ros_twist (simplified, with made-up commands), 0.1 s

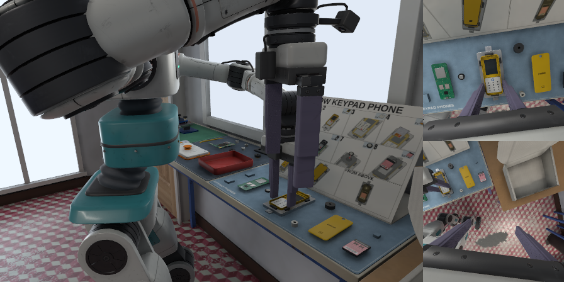R 312 -400 1033, 0 0 -100, 0 -100 0, 128. L 411 -102 811, 0 0 -100, 48 -88 0, 51. Base. Camera 171 -805 1187, 7 96 -28, 100 -8 -3

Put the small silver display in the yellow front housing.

right_twist: {linear: {x: 0.000, y: 0.000, z: 0.000}, angular: {x: 0.00, y: 0.00, z: 0.00}}
right_gripper: {position: 0.128}
left_twist: {linear: {x: -0.002, y: 0.013, z: 0.058}, angular: {x: 0.00, y: 0.00, z: 0.00}}
left_gripper: {position: 0.058}
cmd_vel: {linear: {x: 0.000, y: 0.000}, angular: {z: 0.00}}
